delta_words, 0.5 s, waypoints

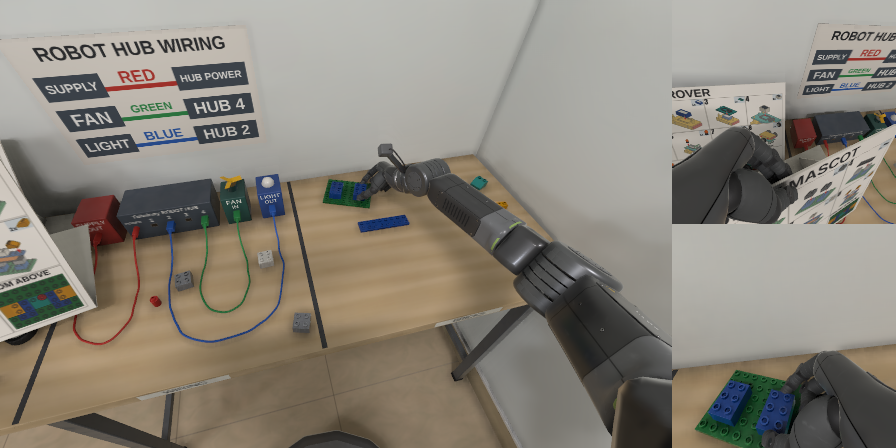R 76 544 622, -63 77 9, 15 1 99, 25, tips 16 19 124, 16 75 125, 7 45 63, -10 43 56, -22 42 51. L -636 221 245, 65 76 -2, 30 -29 -91, 0, tips 16 -41 124, 21 -53 126, 5 -51 124, -12 -48 121, -28 -50 110. Base. Head -9 45. Camera 573, 1 74 67, 100 -1 0

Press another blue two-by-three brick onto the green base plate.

R right 3 down 20 near 4 tipaway 1 close 14t503544483i507454480m500500500r500499500l500500499 L up 1 tipaway 0t503462477i497526486m500509495r501505497l500499500 B501500500 E500500
